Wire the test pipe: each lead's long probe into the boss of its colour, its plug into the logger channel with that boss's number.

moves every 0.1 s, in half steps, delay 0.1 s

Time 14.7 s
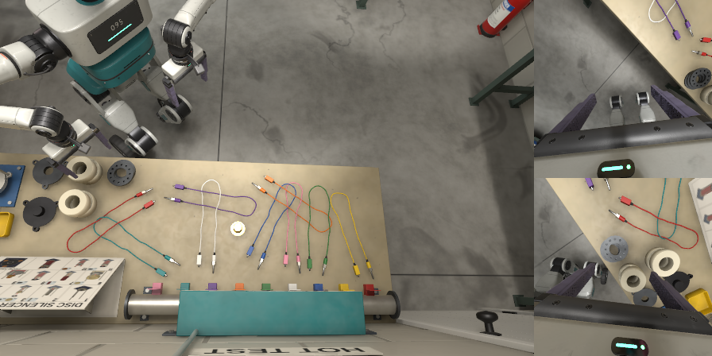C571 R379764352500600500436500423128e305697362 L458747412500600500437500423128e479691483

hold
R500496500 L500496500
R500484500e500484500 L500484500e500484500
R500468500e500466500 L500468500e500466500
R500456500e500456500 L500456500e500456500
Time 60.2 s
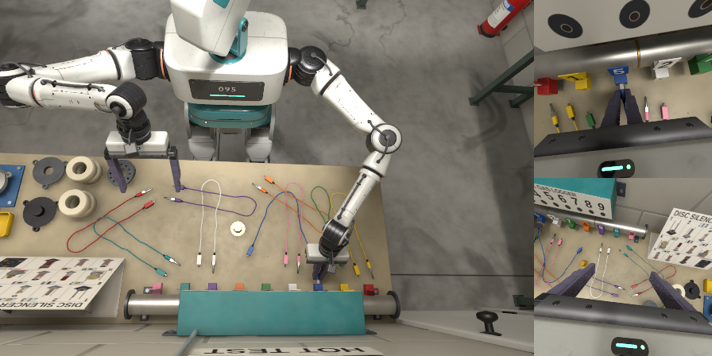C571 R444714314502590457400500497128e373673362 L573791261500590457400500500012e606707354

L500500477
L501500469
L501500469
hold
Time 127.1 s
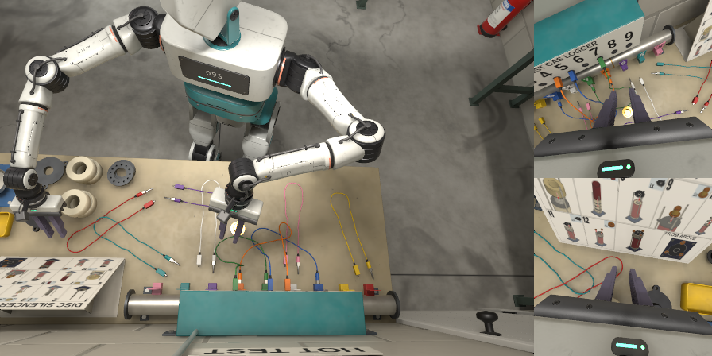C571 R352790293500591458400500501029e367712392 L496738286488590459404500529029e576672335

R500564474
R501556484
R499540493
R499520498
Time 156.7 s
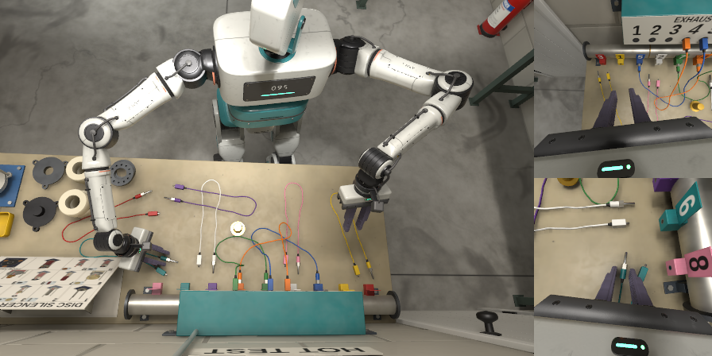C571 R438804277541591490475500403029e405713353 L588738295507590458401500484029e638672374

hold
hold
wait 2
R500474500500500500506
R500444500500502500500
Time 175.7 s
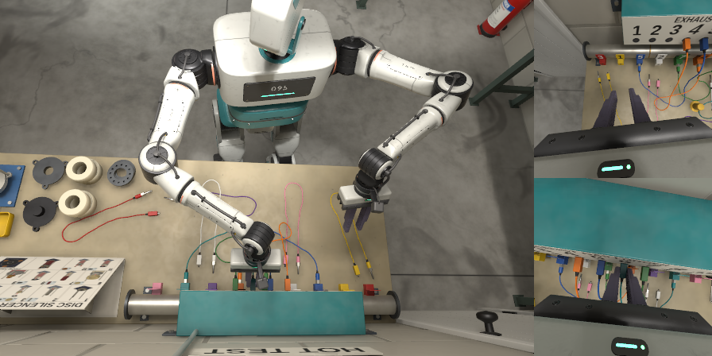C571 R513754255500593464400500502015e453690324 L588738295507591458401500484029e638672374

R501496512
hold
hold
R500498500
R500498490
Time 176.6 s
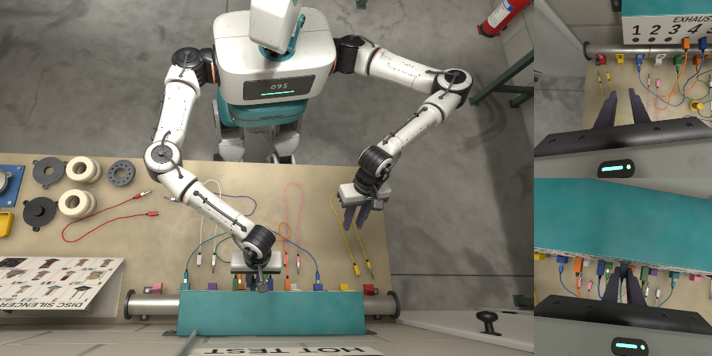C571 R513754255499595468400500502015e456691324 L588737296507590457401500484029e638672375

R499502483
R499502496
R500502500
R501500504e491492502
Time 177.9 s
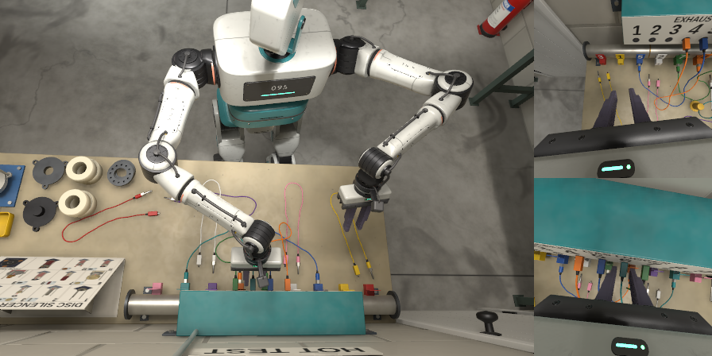C571 R513754256500593464400500502029e453690324 L588738295507590458401500484029e638672374

R500490503 L541552484500496500500
R501486504 L551572478500494500500
R499484506 L559582475500494500500e516538501
R499484508 L563584474500494500500e513536500
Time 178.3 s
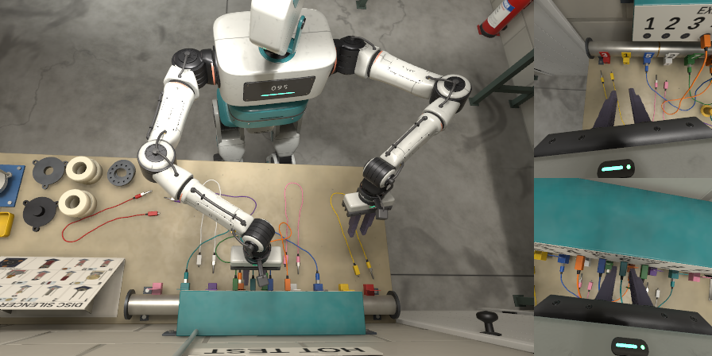C571 R513752257500593464400500502029e453689324 L596748292508591458402500481029e641678374

R499482508 L564584475500494500500e512542499
R502480509 L563586474497494500500e508540497
R502480509 L560584473497492500500
R500482510 L559580475500494500500
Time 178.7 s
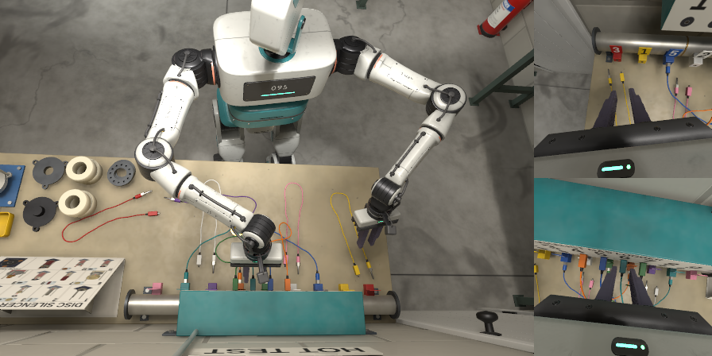C571 R513747259500593464400501502029e452686325 L611770285510590459403500476029e643689373

R499484508 L549570475500496500500
R499486508 L535558473
R499486508 L520540474499498498500
R501488507 L510526480
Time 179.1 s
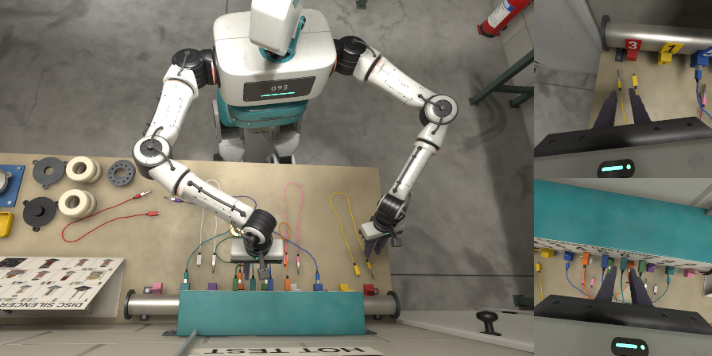C571 R513744260500593464400500502029e451685325 L620783280511591459404500473029e642695371

R501490507 L505514486
R499492506 L501508492
R499492506 L501504494
R501494504
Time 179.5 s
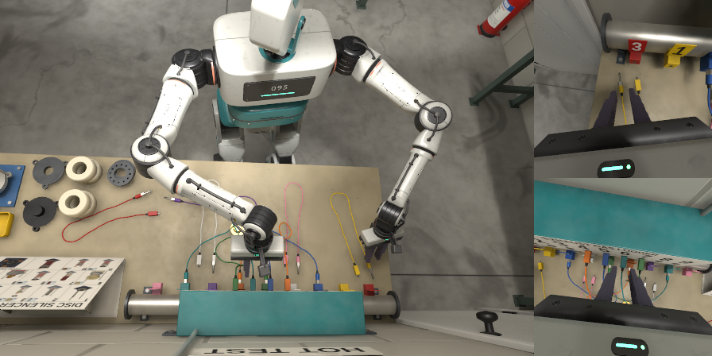C571 R513742262500593464400500502029e450684326 L622788276512590459404500473029e640698368

R501496502
R500498500
hold
hold
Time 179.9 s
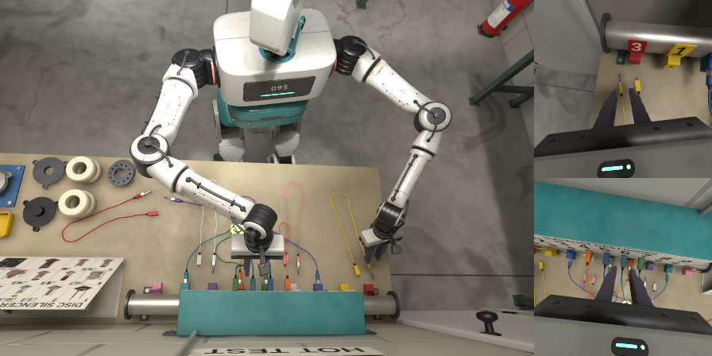C571 R513741262500593464400500502029e450684326 L622788276512590459404500473029e640698368

L506522495
L513544487500502500500e489520489
L513558485501504502500e485528487
L512560486e482534483
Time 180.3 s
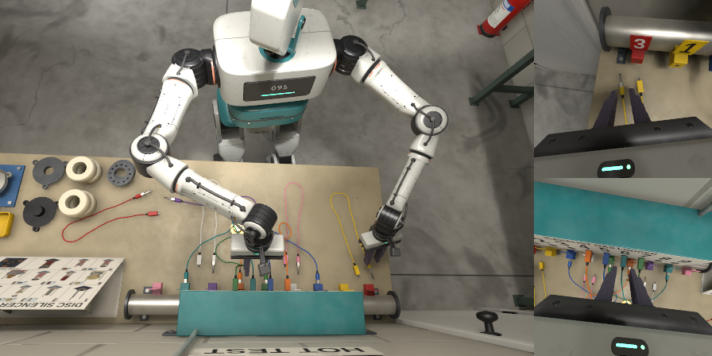C571 R513741262500593464400500502029e450683326 L624796274511591459403500474029e638702366

L507552489
L505536494
L501514494
L500506500
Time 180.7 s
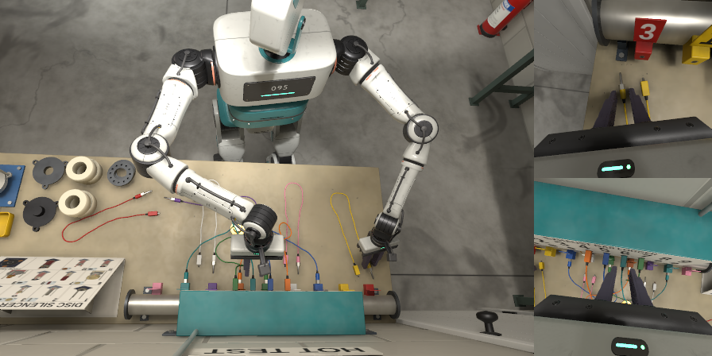C571 R513741262500593464400500502029e450683326 L625804272510591459403500474029e635707364

hold
L500500500500502500471
hold
hold
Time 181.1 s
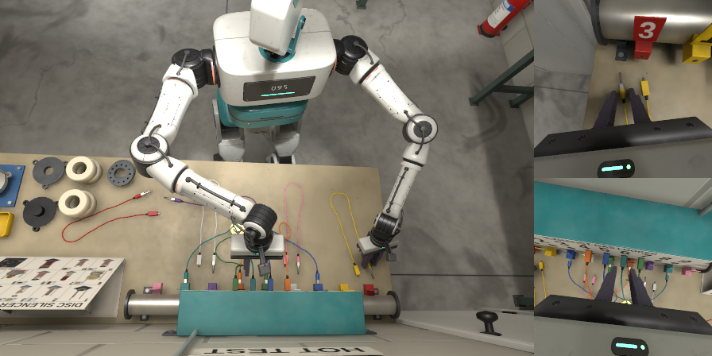C571 R513741262500593464400500502029e450683326 L625804272510591459403500475029e635707364

hold
hold
hold
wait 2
L500478500500500500506
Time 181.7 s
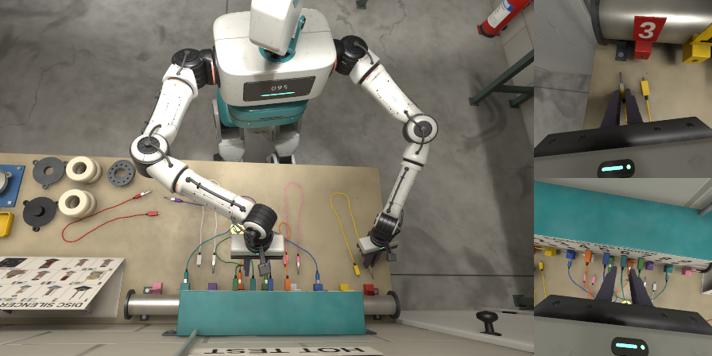C571 R513741262500593464400500502029e450683326 L625804272510591459403500475012e635707364

L498452501
L492434503500502500500
L478434507500504500500
Re500500500 L456450512500510500500e508464507
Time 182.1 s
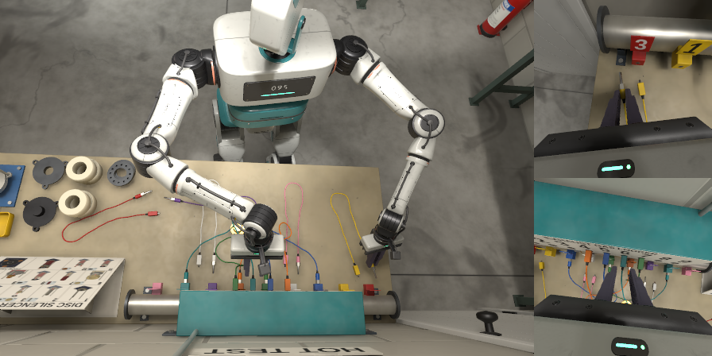C571 R513741262500593464400500502029e450683326 L623791273510590459403500477012e638701367

L435472517500516500500
L422492523500520500500
L414506526503522500500
L419508523503520500500
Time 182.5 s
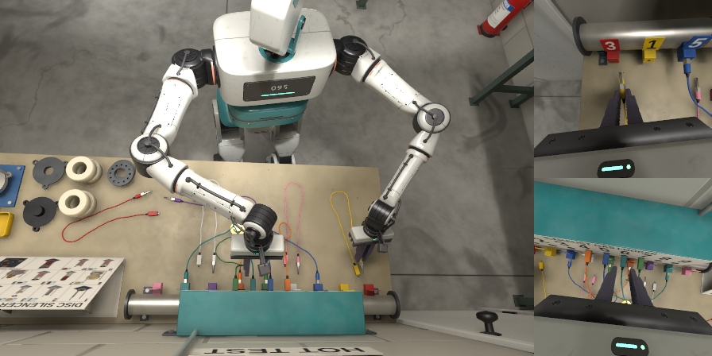C571 R513741262500593464400500502029e450683326 L609788277505590458401500489012e639697367

L431508518500518500500e490498490
L448508505500514500500e485496487
Re503494500 L467508490501508502500
L484504482501504502500
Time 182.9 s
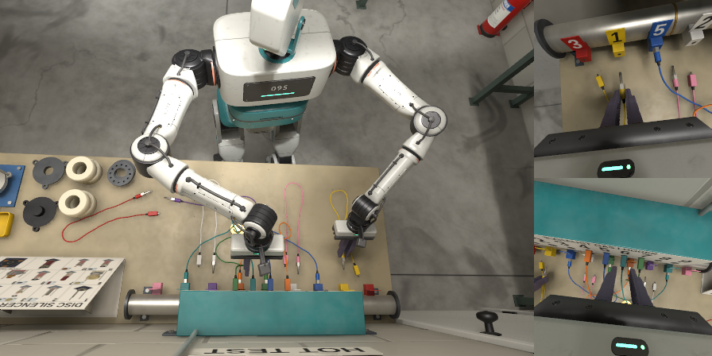C571 R513741262500593464400500502029e450683326 L595790279500591458400500501012e635697363

L495502484
L500504487
L500502490
hold
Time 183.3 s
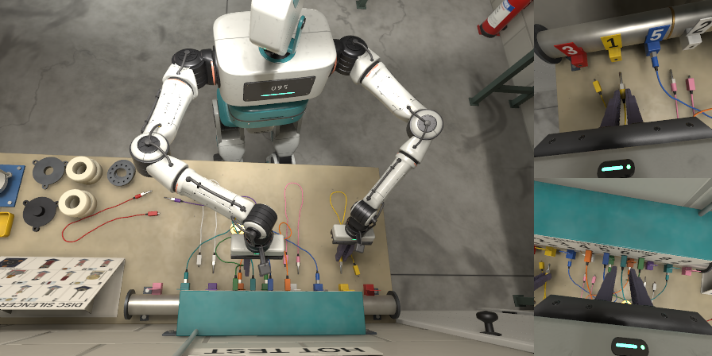C571 R513741262500593464400500502029e450683326 L594791276499591458400500502012e633698361

hold
hold
L505500481499498498490
L507500464
L504500466500498500500
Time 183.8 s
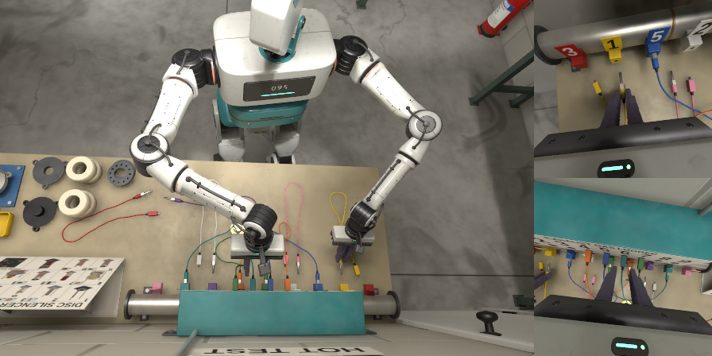C571 R513741262500593464400500502029e450683326 L594791273500591458400500501012e630699359

L503498475
L501498479
L501500482
hold
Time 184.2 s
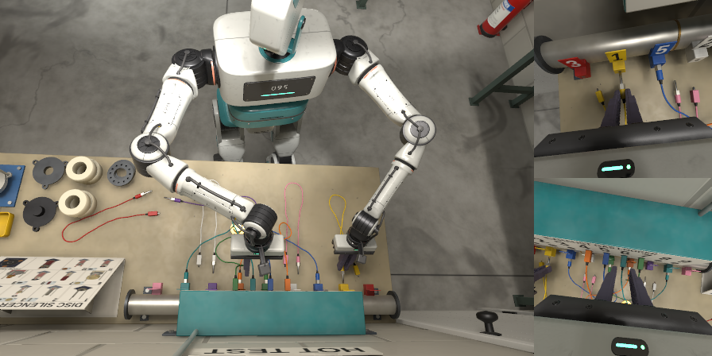C571 R513741262500593464400500502029e450683326 L595791268500591458400500500012e627701357

hold
hold
L500500487
L499500473
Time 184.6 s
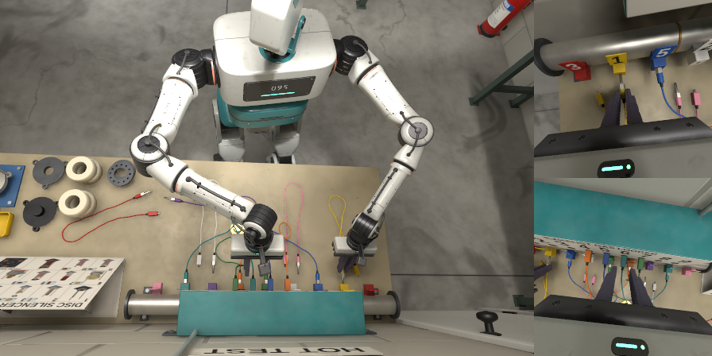C571 R513741262500593464400500502029e450683326 L595791267500591458400500500012e627701357

L500500470
L500500470
L500498470
L500498470
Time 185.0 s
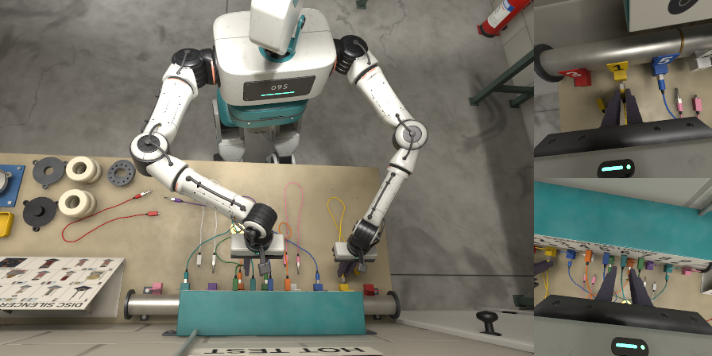C571 R513741263500593464400500502029e450683326 L595791263500591459400500500012e623703355

L500498477
hold
hold
L500498477
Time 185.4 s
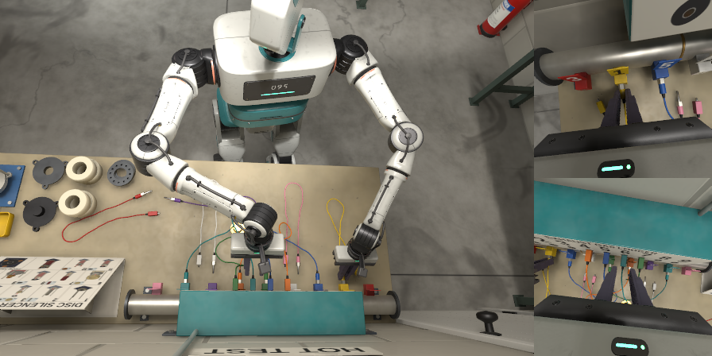C571 R513741263500593464400500502029e450683326 L595791261500592460400500500012e621704354

L500498474
hold
hold
L501498484
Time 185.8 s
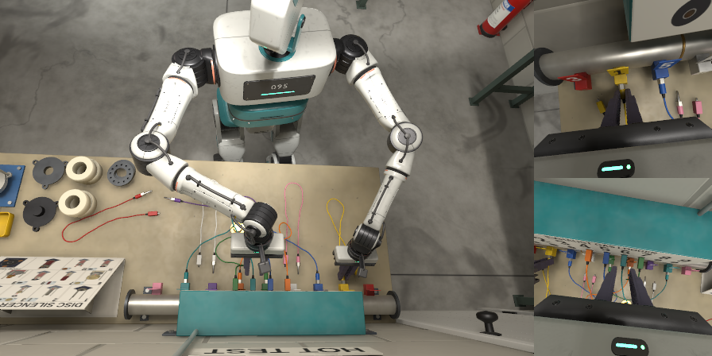C571 R513740263500593464400500502029e450683326 L595791261500592461400500500012e620705353

L499498493
L499498498
L498498501
L498498501
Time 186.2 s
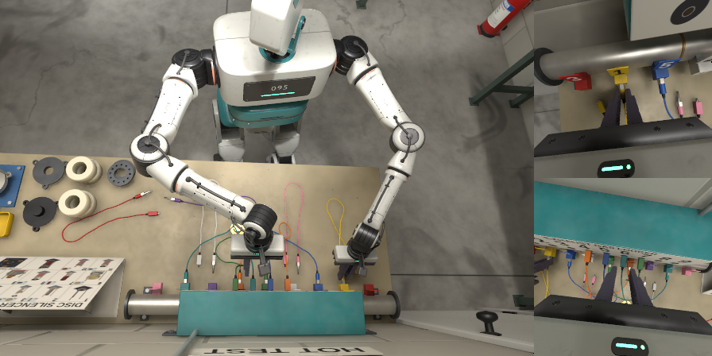C571 R513741262500593464400500502029e450683326 L595791261500591459400500500012e622704354

hold
hold
L500498503500500500517
hold
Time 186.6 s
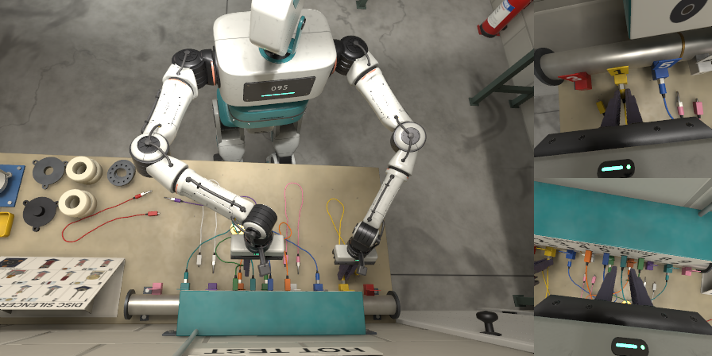C571 R513741262500593464400500502029e450683326 L595791261500591458400500500012e623704354

L500498503
hold
hold
hold
L499490506
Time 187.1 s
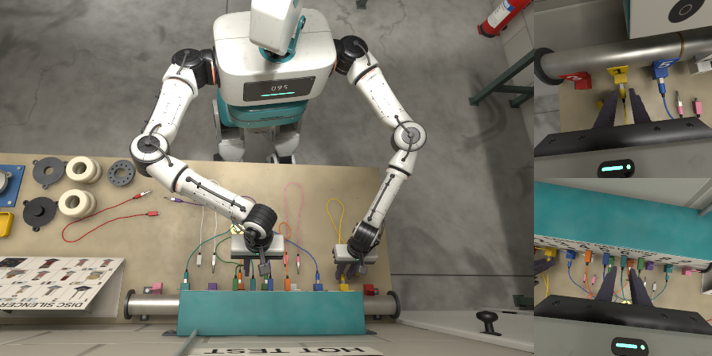C571 R513741262500593464400500502029e450683326 L595791261500591458400500500029e623704355

L499470516e517472509
L500454523e525462516
L501448527e528464519
L508458529500496500500e528466524
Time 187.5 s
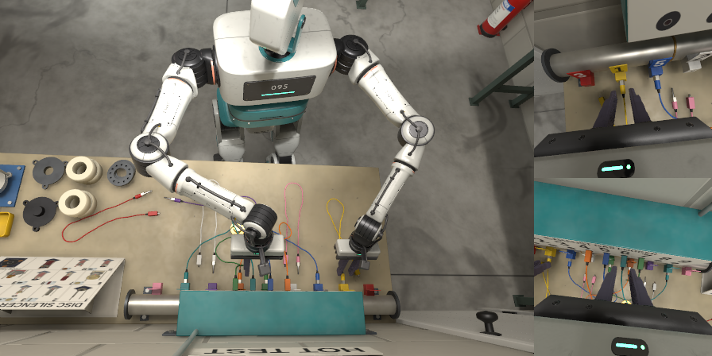C571 R513741262500593464400500502029e450682326 L595783265500591458400500500029e626699356

L516478531500490500500
L528494529500482500500
L542506531500474500500
L549514533500470500500
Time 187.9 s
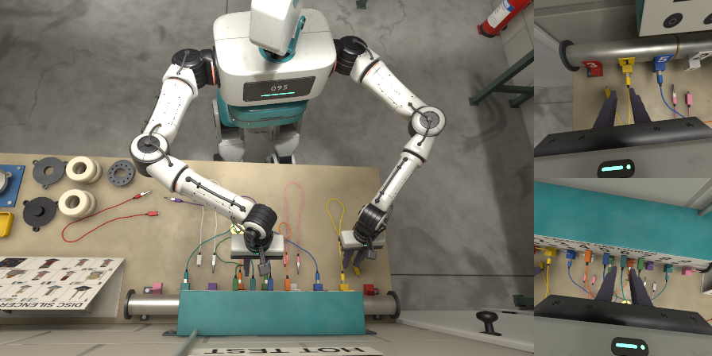C571 R513741262500593464400500502029e450683326 L601779273506590458401500487029e633693362

L546516530500472500500
L538520516500478500500
L527528499500486500500
L519528488500492500500
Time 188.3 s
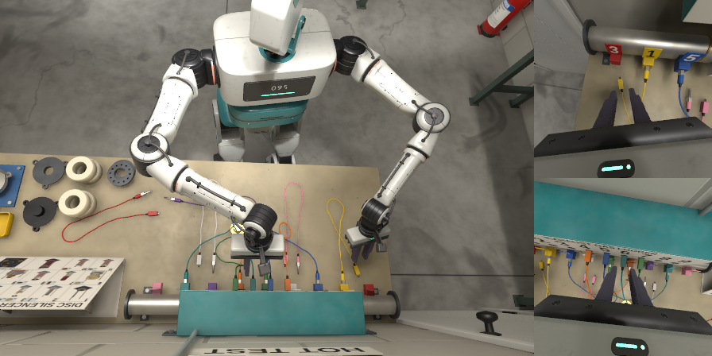C571 R513741262500593464400500502029e450683326 L610784276513590459405500470029e636695364

L507520487
L503514490
L501508492
L501504494
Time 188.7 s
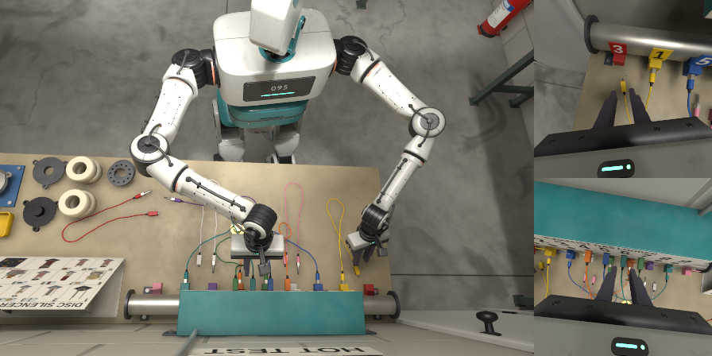C571 R513741262500593464400500502029e450683326 L611787274513590459405500469029e634697363

hold
hold
hold
L503522490e490508490
L507544482500502500500e481522482
